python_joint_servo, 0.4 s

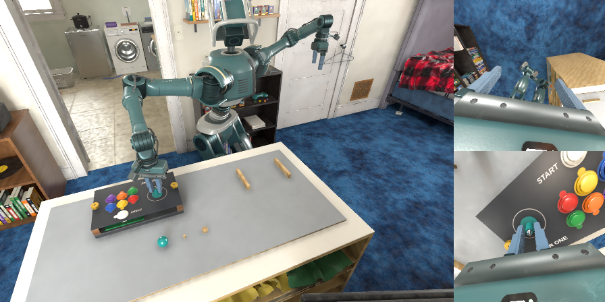R joints 74 131 -91 96 -81 75 26, 94 -664 946, 0 0 -100, -88 -47 0, 21. L joints 128 69 -97 106 112 -113 71, 370 347 1168, 0 0 -100, 50 -86 0, 110. Torso joints 397. Base. Camera 662 -1070 1573, -43 69 -58, 85 52 -2
right.servo_j([1.284, 2.286, -1.586, 1.680, -1.406, 1.315, 0.458])
right.gripper.move(0.021)
left.servo_j([2.236, 1.210, -1.689, 1.858, 1.959, -1.977, 1.243])
left.gripper.move(0.110)
torso.move(0.397)
base.move(0.000, 0.000, 0.000)

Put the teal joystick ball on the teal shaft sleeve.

right.servo_j([1.271, 2.292, -1.548, 1.678, -1.394, 1.343, 0.455])
right.gripper.move(0.023)
